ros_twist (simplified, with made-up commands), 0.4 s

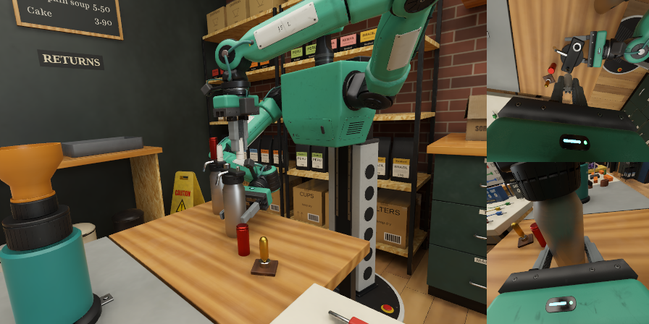R 595 181 53, 87 42 -26, 44 -90 0, 60. L 583 214 244, 0 0 -100, -97 -24 0, 17. Base. Camera 908 788 323, -49 -85 -18, -86 51 -6

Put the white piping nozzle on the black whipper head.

right_twist: {linear: {x: 0.000, y: 0.000, z: 0.000}, angular: {x: 0.00, y: 0.00, z: 0.00}}
right_gripper: {position: 0.048}
left_twist: {linear: {x: 0.008, y: -0.013, z: -0.016}, angular: {x: 0.00, y: 0.00, z: 0.22}}
left_gripper: {position: 0.000}
cmd_vel: {linear: {x: 0.000, y: 0.000}, angular: {z: 0.000}}
